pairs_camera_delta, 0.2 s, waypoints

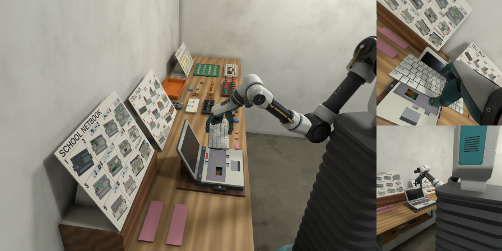R 122 20 1153, -5 87 49, -99 -9 5, 50, tips 15 2 125, 15 90 126, 6 45 62, -10 42 56, -22 42 51. Base. Camera 810, 3 -87 -50

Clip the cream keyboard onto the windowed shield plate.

position x=+0 y=+0 z=+0 rotation rx=+0.2 ry=+0.1 rz=-0.1 grip=-15 thumb thumb_x=+1 thumb_y=+15 thumb_z=+0 index index_x=+1 index_y=-13 index_z=+1 middle middle_x=+0 middle_y=-1 middle_z=+1 ring ring_x=+0 ring_y=-1 ring_z=+1 little little_x=+0 little_y=+0 little_z=+0 | base forward=-4 left=+4 turn_left=-2.6
